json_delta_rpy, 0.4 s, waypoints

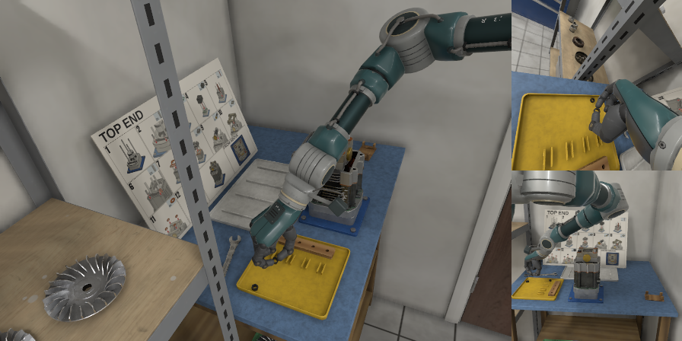R 547 42 855, 2 4 -100, 57 82 5, 2, tips 17 34 106, 18 58 108, 7 44 68, -10 41 61, -21 40 55. Base. Camera 307 493 1443, 41 -72 -57, -90 -43 -10

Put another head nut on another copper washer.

{"arm": {"position": {"x": -2.0, "y": -46.0, "z": 49.3}, "rotation": {"roll": 0.0, "pitch": 0.1, "yaw": 22.5}, "grip": 0.00, "thumb": {"thumb_x": 0.2, "thumb_y": 1.9, "thumb_z": -1.1}, "index": {"index_x": 0.2, "index_y": -2.1, "index_z": -1.5}, "middle": {"middle_x": 0.0, "middle_y": 0.1, "middle_z": 0.1}, "ring": {"ring_x": -0.1, "ring_y": -0.3, "ring_z": 0.1}, "little": {"little_x": 0.1, "little_y": 0.0, "little_z": 0.3}}, "base": {"forward": 0.0, "left": -0.2, "turn_left": 0.0}}
